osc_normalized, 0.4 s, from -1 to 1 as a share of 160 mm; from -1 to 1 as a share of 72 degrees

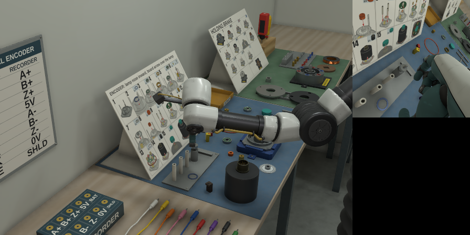R 539 -279 135, 0 0 -100, -18 -98 0, 34, tips 16 12 113, 16 79 110, 6 44 75, -10 40 66, -21 39 60. Base. Camera 622 848 797, -2 -89 -46, -100 3 0

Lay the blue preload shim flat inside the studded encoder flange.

[0.000, 0.001, -0.085, 0.000, 0.000, 0.000, 0.59, 0.001, 0.048, -0.005, 0.009, -0.051, -0.022, 0.000, 0.000, -0.006, 0.000, -0.001, -0.010, -0.003, 0.003, -0.009, 0.000, 0.000, 0.000]
